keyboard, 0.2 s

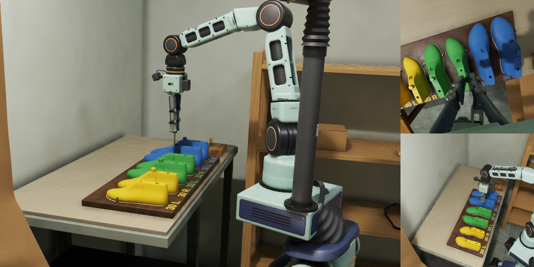R -80 312 1512, 0 100 2, 28 -2 96, 14. Base. Camera 507, 1 22 98, 100 -3 0

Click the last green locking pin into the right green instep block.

> a7 s13 q1 x14
